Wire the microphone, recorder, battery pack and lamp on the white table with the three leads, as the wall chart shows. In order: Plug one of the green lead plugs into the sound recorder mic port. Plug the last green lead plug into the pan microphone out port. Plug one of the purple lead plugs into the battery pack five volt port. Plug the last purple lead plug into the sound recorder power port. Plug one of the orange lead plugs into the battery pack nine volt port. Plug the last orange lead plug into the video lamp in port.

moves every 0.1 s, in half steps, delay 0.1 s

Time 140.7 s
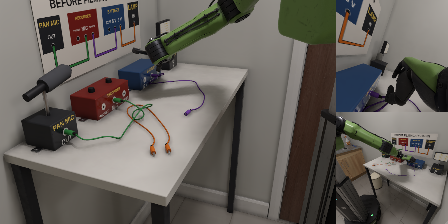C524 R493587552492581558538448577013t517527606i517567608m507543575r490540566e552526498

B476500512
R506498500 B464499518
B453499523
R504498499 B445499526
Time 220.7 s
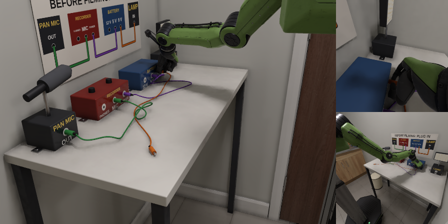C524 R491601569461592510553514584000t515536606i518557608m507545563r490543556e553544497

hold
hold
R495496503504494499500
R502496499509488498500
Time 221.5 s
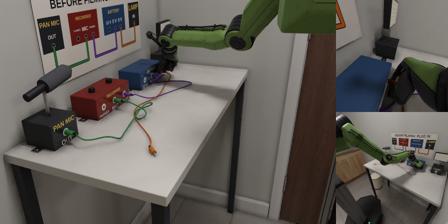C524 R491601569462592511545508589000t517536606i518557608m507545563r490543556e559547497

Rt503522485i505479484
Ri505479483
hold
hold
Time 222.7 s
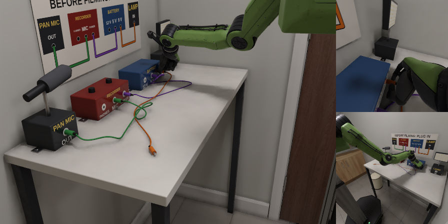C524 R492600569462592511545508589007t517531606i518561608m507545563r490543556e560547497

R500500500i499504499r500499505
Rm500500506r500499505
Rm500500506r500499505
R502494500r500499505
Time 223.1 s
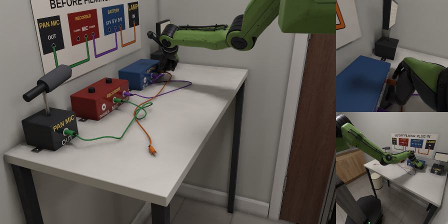C524 R492600569462592511545508589010t517529606i517565608m507544570r490541562e559547497

R506484500502500499500
R516472496505502497500t500497500i500502500
R527462490507502496500
R538460481512500495500t500495500i500504500
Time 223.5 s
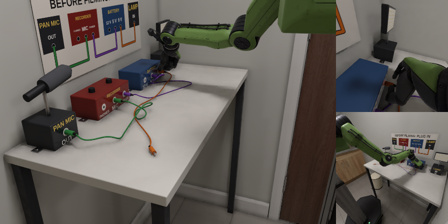C524 R495595568464592515546504589013t517527606i517567608m507544574r490540566e564547499

R550462467514494493500
R556474448516486494500
R559486428515476491500
R559498414513468491500
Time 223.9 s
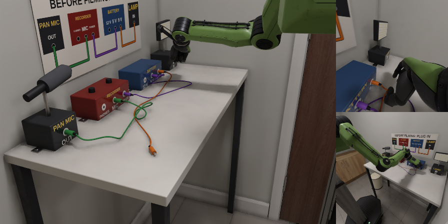C524 R507589558467592522537491593018t517524606i517570608m507544574r490540566e585546501

R559502408509462490500
R557506405505458489500
R558506403501458488500
R558506403498458485500
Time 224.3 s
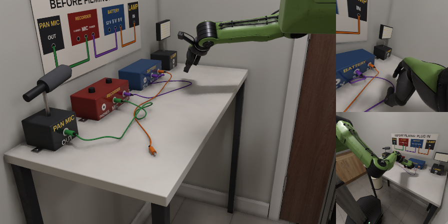C524 R520589539468593518508484598018t517524606i517570608m507544574r490540566e607535504

R558506403496458483500
R558508403493460480500
R558510401489462479500
R553508414488468481500
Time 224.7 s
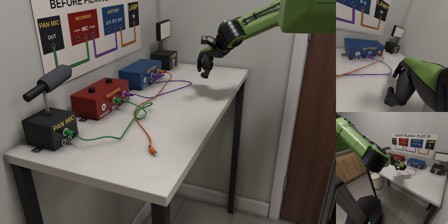C524 R532589518478597506477489597018t517524606i517570608m507544574r490540566e614516512

R541508436492476483500
R526506461494486490500
hold
hold
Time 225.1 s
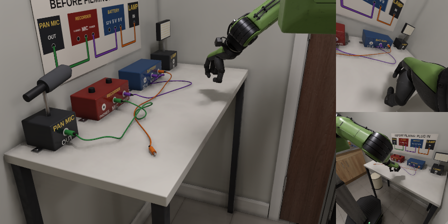C524 R538590509485599499466495594018t517524606i517570608m507544574r490540566e612508515

hold
R502502499
hold
R500500500500500500500
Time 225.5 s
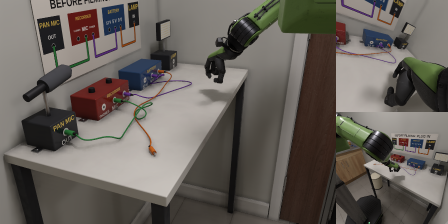C524 R538590509485599499466496594018t517524606i517570608m507544574r490540566e612508515

R498500500 B500500501
B500500507
B500500517
B500500527
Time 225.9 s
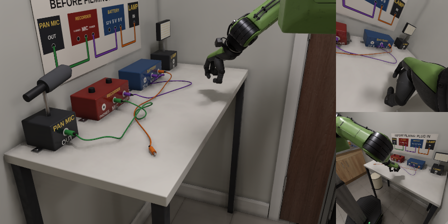C524 R536590508485599499464496593018t517524606i517570608m507544574r490540566e610509515

B500500535
R498500500500498500500 B500500543
R499500498 B500500551
B500500558
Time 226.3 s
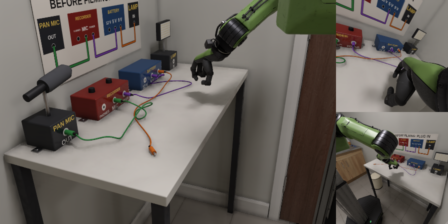C524 R524590502485599497454496589018t517524606i517570608m507544574r490540566e599508517

B500500564
B500500570
B500500574
B500500578
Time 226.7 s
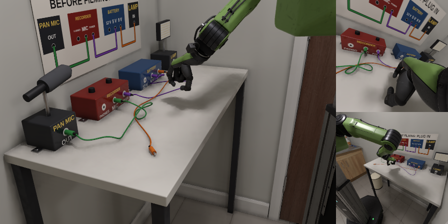C524 R504590488486599494437496578018t517524606i517570608m507544574r490540566e577509518

B500500581
R499498498 B500500583
B500500584
B500500584
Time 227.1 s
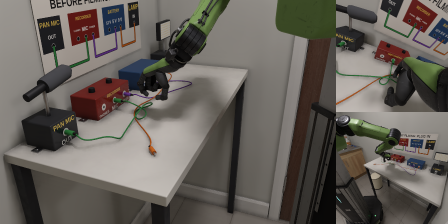C524 R484590466488599491421496561018t517524606i517570608m507544574r490540566e548509512

R500500500 B500500582
B500500581
B500500578
B500500574
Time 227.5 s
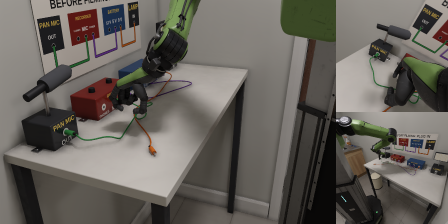C524 R470590440490599488408496540018t517524606i517570608m507544574r490540566e521509500

B500500568
B500500562
B500500556
B500500548
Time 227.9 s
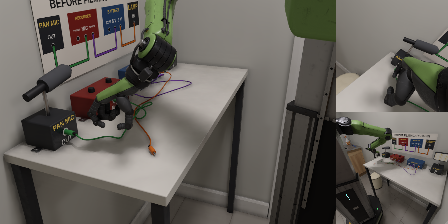C524 R463590414493599487402496519018t517524606i517570608m507544574r490540566e497509481

B500500541
B500500533
R500500502 B500500524
B500500515
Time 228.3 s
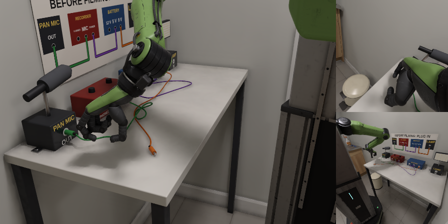C524 R461590401495599486400496509018t517524606i517570608m507544574r490540566e488508471

R501500502
R501500502500502500500 B495500504
B485500508
B474500515
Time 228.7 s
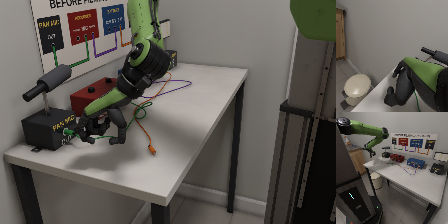C524 R462591400495599486400496508018t517524606i517570608m507544574r490540566e487508470

B464499521
R504496501 B456499527
B448499531
B441498535
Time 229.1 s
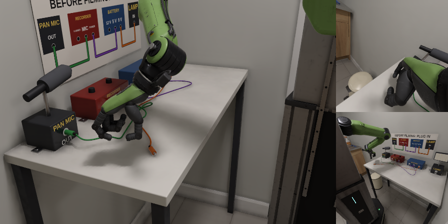C524 R473590406496599486400496500018t517524606i517570608m507544574r490540566e494509478

R502500500500498500500 B436498539
B433497540
B431497541
B431497541
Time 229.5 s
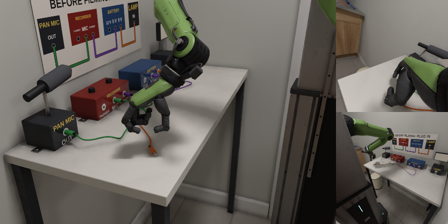C524 R490590415498599485401496487018t517524606i517570608m507544574r490540566e501509489

B434498538
R498500500 B438498536
B442498534
B449498531
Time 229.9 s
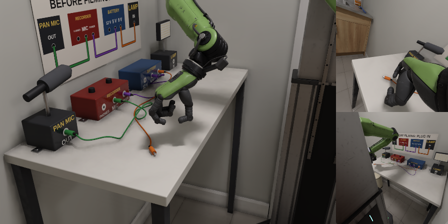C524 R502590425499599485403496477018t517524606i517570608m507544574r490540566e506509498

B457499525
B467499519
B477499513
R498502500 B488499507
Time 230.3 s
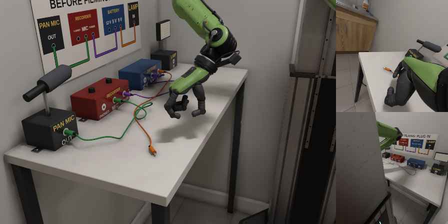C524 R511590433500599485405495470018t517524606i517570608m507544574r490540566e509509507

hold
hold
R500500498
hold
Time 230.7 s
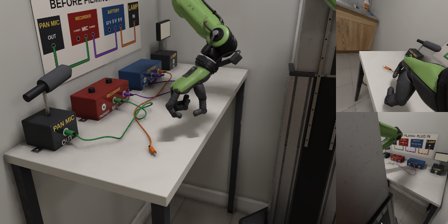C524 R511591433500599485405496470018t517524606i517570608m507544574r490540566e509507508

hold
hold
hold
R482508491494502499500 B500500500
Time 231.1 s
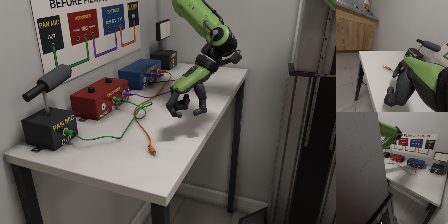C524 R511590434500599485405496470018t517524606i517570608m507544574r490540566e509507507

R461518484489506495500
R440528475480508489500
R432534468475510485500
R441528473477508486500
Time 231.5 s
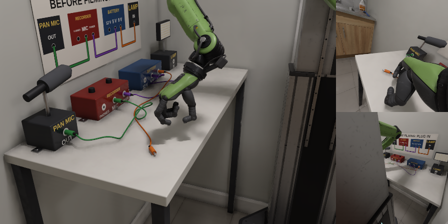C524 R502595429505597475403498474018t517524606i517570608m507544574r490540566e507505505

R463516482483506487500
R482506489
hold
R500500498500500500500
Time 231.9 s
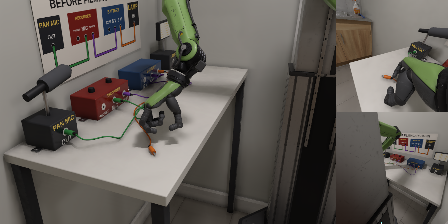C524 R495598426511593465403503478018t517524606i517570608m507544574r490540566e507507505

hold
hold
hold
hold
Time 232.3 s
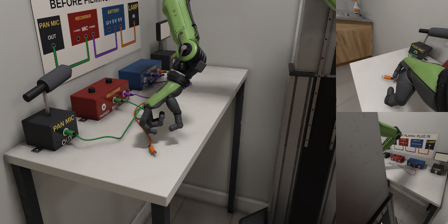C524 R495598426511593465403503478018t517524606i517570608m507544574r490540566e508507506

R493506494496502499500t500505500i500495500
R485512488490504499500
R474522481485504500500
R469530476484504500500t500502500i500498500
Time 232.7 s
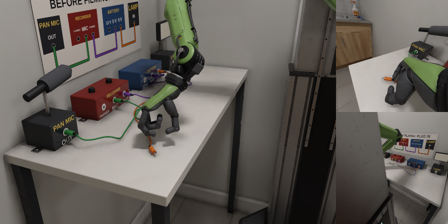C524 R492600423510591459402502480011t517528606i517565608m507544574r490540566e512515509

R473532477487504501500t500501500
R482530481491502502500t500499499i500497499
R491526487t500501500i500499500
R497522495t500502499i500497499
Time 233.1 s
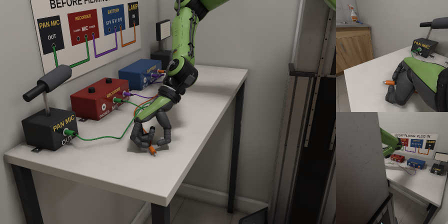C524 R488607420509588453402500481010t517529606i518563607m507544574r490540566e521529511

R500516498t500501501i500501501
R500512498
hold
Rt500503501i500496501
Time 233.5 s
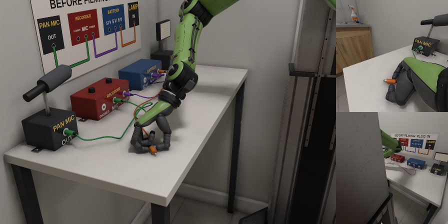C524 R488608419509587452402500481007t518531605i518563607m507544574r490540566e522532511

Rt500503501
hold
Rt499503501i500496501
Rt499499500i500499500
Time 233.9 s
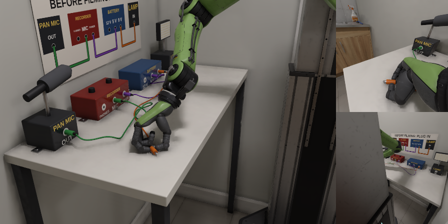C524 R488608419509587452402500481003t518534606i518559607m507544574r490540566e522532511

Rt500503499i501496499m500499499r500500498
Rt500507497i501493497m500500497r500500497
Rt500509497i501492497
Ri501492497m500500497r500500497
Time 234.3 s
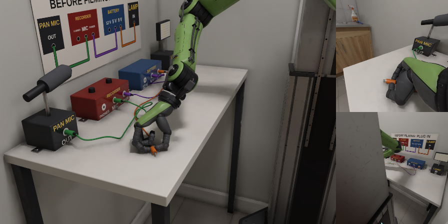C524 R488609419509587452402500481001t519535605i519557606m507544572r490541564e523532511

Rm500500497r500500497
Rm500500497
Rm500500497r500500497
hold
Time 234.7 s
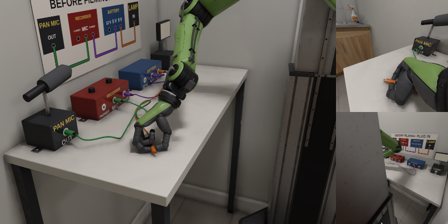C524 R488609419509587452402500481000t519535605i519557607m507544568r490541560e523532511

Rm500500497r500501497
R498504501
R497496503
R497480505502502500500t500508496m500501498r500501498
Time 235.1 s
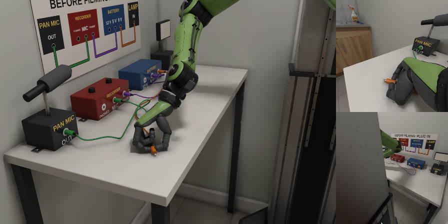C524 R488608419509587452402500481000t519535606i519557607m507544565r490541557e522532511

R499458504504502501500t500507497i501493497
R511450513510506502500t500504498i501496498m500501498r500501499
R530454528517512506500t500503499i501497499
R546464545525520508500t500503498i501496498
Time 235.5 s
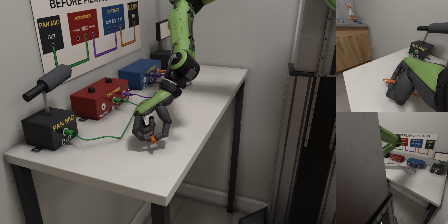C524 R489600422506590457401500484001t518535606i519557607m507545563r490542556e516521510

R562472565527530509500t500505498
R570478582527538507500t500506497i500494497
R576478591524544504500t501507497i501494497
R580478592523548500500t501508496i502493496
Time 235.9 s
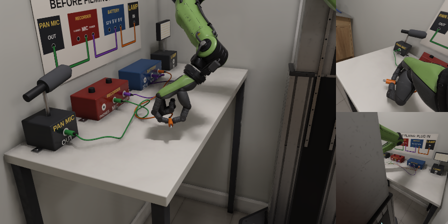C524 R503594439492597476401494511001t518535606i519557607m507545563r490543556e517520514

R580480591524550496500i502492496
R573482578522544495500
R556486557516532494500t500509495i500491496
R534492536511520497500
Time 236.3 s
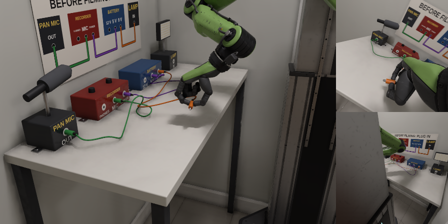C524 R518590456490599493409493540001t518535606i519557607m507545563r490543556e529531520

R514498516
R503502503502502499500t501508496i502493496r500501500
R502502500t500505498i501496498
Rt500504498
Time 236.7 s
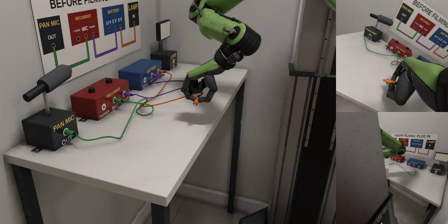C524 R520590458490599496410493543001t518535606i519557607m507545563r490543556e531533520

hold
Rm500500501r500499500
hold
hold
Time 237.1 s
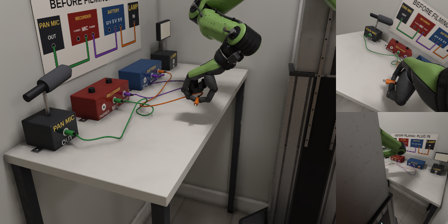C524 R520590458490599496410493543001t518534606i519557608m507545563r490543556e531533520

hold
hold
B500500499
B501500494
